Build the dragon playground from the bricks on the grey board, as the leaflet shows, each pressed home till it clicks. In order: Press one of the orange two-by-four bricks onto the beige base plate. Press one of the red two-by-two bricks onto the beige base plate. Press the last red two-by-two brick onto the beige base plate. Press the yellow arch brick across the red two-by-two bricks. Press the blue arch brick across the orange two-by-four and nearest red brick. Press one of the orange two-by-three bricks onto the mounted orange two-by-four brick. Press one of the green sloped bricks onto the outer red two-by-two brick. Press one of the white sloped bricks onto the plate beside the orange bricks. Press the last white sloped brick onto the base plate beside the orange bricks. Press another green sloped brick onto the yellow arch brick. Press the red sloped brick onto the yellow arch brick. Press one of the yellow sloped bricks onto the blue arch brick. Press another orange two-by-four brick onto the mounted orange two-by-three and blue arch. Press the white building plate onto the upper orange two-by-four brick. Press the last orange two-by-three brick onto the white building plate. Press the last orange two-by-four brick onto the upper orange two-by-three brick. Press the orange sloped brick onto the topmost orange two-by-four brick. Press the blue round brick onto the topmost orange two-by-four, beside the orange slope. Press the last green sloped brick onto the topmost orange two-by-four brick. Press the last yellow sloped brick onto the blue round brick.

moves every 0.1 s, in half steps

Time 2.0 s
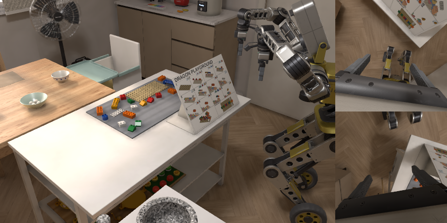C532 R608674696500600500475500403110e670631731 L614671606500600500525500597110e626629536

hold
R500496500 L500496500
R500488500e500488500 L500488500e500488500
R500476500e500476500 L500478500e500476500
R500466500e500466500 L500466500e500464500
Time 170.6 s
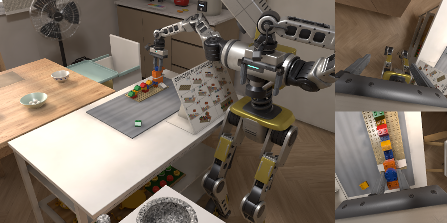C532 R483702699490599490427500568030e541620663 L573624479500600500428500570110e640582455

hold
R500500500
hold
hold
R499482498
R498454496
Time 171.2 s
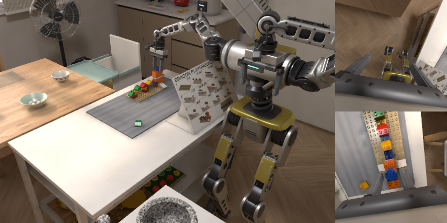C532 R483700699490599490427500568044e541619663 L573624479500600500428500570110e640582455

R497436479500498500500
R492432453500496500500
R485454425502492499500
R479490403502488499500
R475520392504484498500
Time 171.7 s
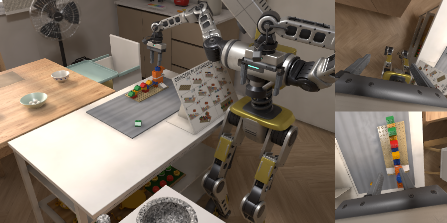C532 R480688684491599491423499564044e545606660 L574624479500600500428500570110e640582455

R476534389504480498500e488484493
R477538391504478498500
R477538391504478500500
R477540391504478498500
R477540391504476498500
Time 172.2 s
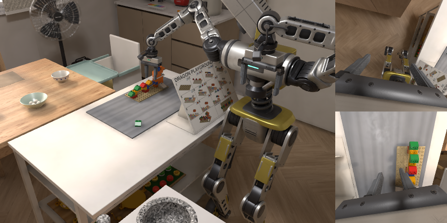C532 R474698654494600494412498547044e537602657 L574624479500600500428500570110e640582455

R477540391504476498500
R477538391504476498500e437518486
R478538393504476498500
R476538393504476498500
R476538393504476498500
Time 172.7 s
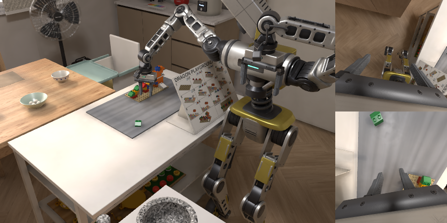C532 R468708624497600497403498526044e518608653 L574624479500600500428500570110e640582455

R477538391504478498500
R480538396504482498500
R479536403502484499500
R482530418501488497500
R485522434502492499500
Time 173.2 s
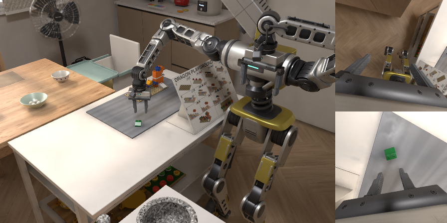C532 R463718597500600499400500509044e501623644 L573624479500600500428500570110e640582455

R490516447500494500500
R491514460500494500500
R494510474
hold
hold
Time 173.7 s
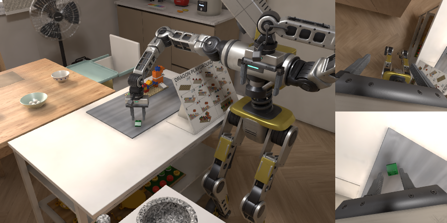C532 R461721588500600500400500505044e496630639 L573624479500600500428500570110e640582455

hold
R498502505
R495506507500498500500
R496512506
R499518503
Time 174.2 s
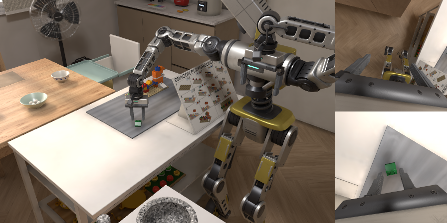C532 R460723589500600500400500505044e496631639 L574624479500600500428500570110e640582455

R500524500
R500526500
R500520500
R500512500
hold
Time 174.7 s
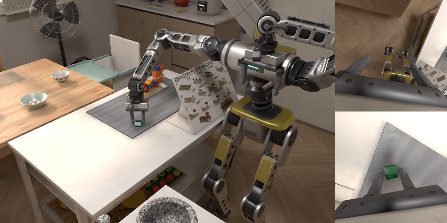C532 R460728589500600500400500505044e495633638 L573624479500600500428500570110e640582455

hold
hold
R500500500500500500460
R500500500500500500460
R500500500500500500461
hold
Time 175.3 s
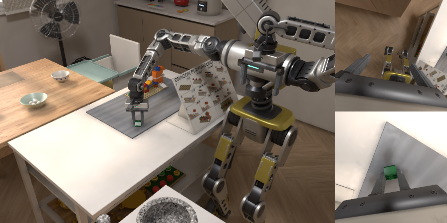C532 R460728589500600500400500505030e495633638 L574624479500600500428500570110e640582455

R503494514
R507486537500504500500
R511478564500510500500
R515472584500512500500
R518466596500516500500e548438539
